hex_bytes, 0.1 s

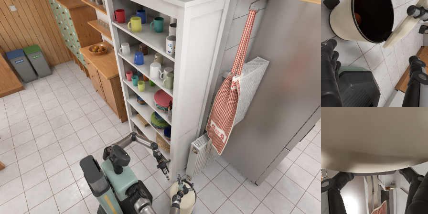R 244 1661 708, 54 36 76, -82 1 57, 59, tips 0 -40 145, 23 103 129, 0 36 146, -23 103 129. L 50 1709 799, 42 70 -58, 9 -66 -74, 126, tips 0 76 145, 23 -74 147, 0 -74 146, -23 -74 146. Camera 2205, -1 70 72, 100 1 0

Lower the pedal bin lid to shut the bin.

8517FA8CC8008CD7F5A88800800800800800800800800800800800800800801801800800800000800800800800800800800800800800800800
